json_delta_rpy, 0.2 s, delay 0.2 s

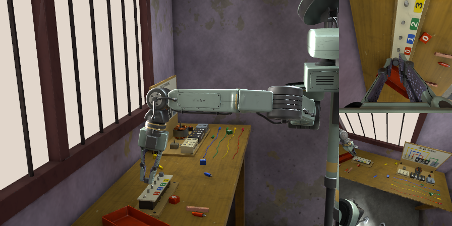R 703 369 109, 18 13 -98, -97 -13 -20, 16. Base. Camera 307 1441 556, 28 -94 -21, -96 -27 -4

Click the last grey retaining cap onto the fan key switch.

{"arm": {"position": {"x": -0.5, "y": 3.9, "z": -4.6}, "rotation": {"roll": -2.3, "pitch": 3.5, "yaw": -2.5}, "grip": 0.00}}
